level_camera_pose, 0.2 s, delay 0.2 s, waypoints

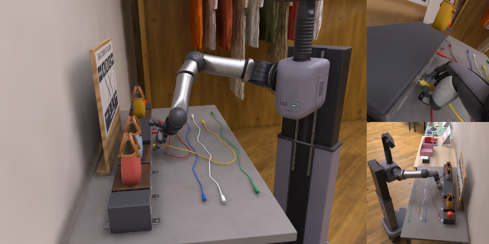R -133 530 1148, -43 90 -5, -11 0 99, 1, tips 13 29 90, 16 47 92, 6 38 53, -8 36 46. Base. Camera 562, -1 35 94, 100 4 0
R467632537457590495489500599001t500500500i500500500m500500500r500500500 B500500500

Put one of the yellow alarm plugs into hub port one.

R470633537457590495489501599008t499495501i499505500m500499501r500500501
